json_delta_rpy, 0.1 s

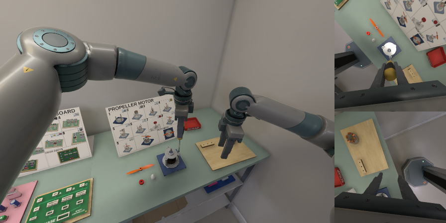R 468 -343 188, 0 0 -100, -94 35 0, 56. L 563 -169 242, 0 0 -100, 94 -34 0, 29. Base. Camera 142 -22 667, 80 -17 -57, -20 -98 0

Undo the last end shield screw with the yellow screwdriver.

{"left": {"position": {"x": 6.5, "y": 5.0, "z": 0.2}, "rotation": {"roll": 0.0, "pitch": 0.0, "yaw": -11.4}, "grip": 0.15}}
